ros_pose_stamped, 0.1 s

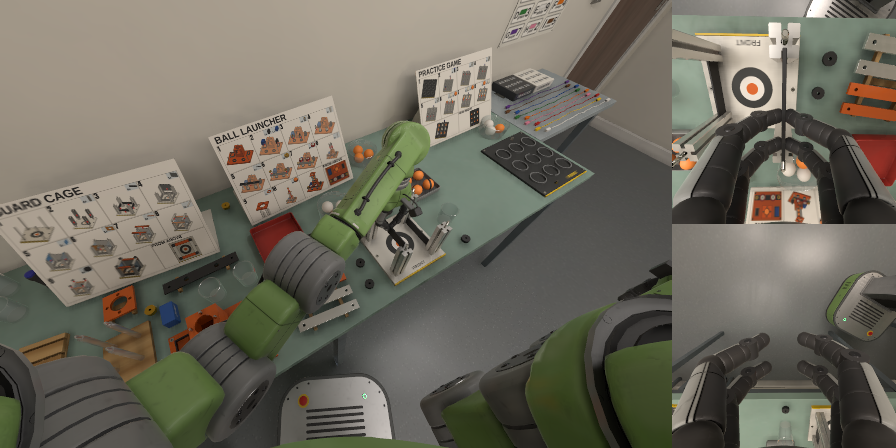R 228 -614 190, 0 0 -100, -47 88 0, 29, tips 19 -23 146, 18 23 147, -18 23 147, -18 -23 147. L 512 -167 157, 0 0 -100, -44 90 0, 0, tips 18 6 146, 18 -7 146, -18 -7 146, -18 7 146. Base. Camera 106 -8 725, 58 -4 -81, -6 -100 0
right_pose: {position: {x: 0.2284, y: -0.6135, z: 0.1902}, orientation: {x: 0.242, y: -0.970, z: -0.001, w: 0.000}}
right_gripper: {position: 0.0294}
right_thumb: {thumb_x: 0.0187, thumb_y: -0.0227, thumb_z: 0.1464}
right_index: {index_x: 0.0184, index_y: 0.0227, index_z: 0.1467}
right_middle: {middle_x: -0.0184, middle_y: 0.0230, middle_z: 0.1466}
right_ring: {ring_x: -0.0184, ring_y: -0.0230, ring_z: 0.1467}
left_pose: {position: {x: 0.5122, y: -0.1669, z: 0.1570}, orientation: {x: 0.227, y: -0.974, z: 0.000, w: 0.002}}
left_gripper: {position: 0.0000}
left_thumb: {thumb_x: 0.0184, thumb_y: 0.0063, thumb_z: 0.1457}
left_index: {index_x: 0.0184, index_y: -0.0073, index_z: 0.1458}
left_middle: {middle_x: -0.0184, middle_y: -0.0067, middle_z: 0.1459}
left_ring: {ring_x: -0.0184, ring_y: 0.0068, ring_z: 0.1459}
base: {forward: 0.0000, left: 0.0000, turn_left: 0.000}

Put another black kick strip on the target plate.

right_pose: {position: {x: 0.2284, y: -0.6136, z: 0.1901}, orientation: {x: 0.242, y: -0.970, z: -0.001, w: 0.000}}
right_gripper: {position: 0.0296}
right_thumb: {thumb_x: 0.0180, thumb_y: -0.0233, thumb_z: 0.1470}
right_middle: {middle_x: -0.0184, middle_y: 0.0234, middle_z: 0.1462}
right_ring: {ring_x: -0.0184, ring_y: -0.0230, ring_z: 0.1472}
left_pose: {position: {x: 0.5128, y: -0.1669, z: 0.1561}, orientation: {x: 0.227, y: -0.974, z: 0.001, w: 0.001}}
left_thumb: {thumb_x: 0.0184, thumb_y: -0.0163, thumb_z: 0.1323}
left_index: {index_x: 0.0184, index_y: 0.0254, index_z: 0.1245}
left_middle: {middle_x: -0.0184, middle_y: 0.0259, middle_z: 0.1240}
left_ring: {ring_x: -0.0184, ring_y: -0.0251, ring_z: 0.1248}
base: {forward: 0.0000, left: -0.0001, turn_left: 0.000}
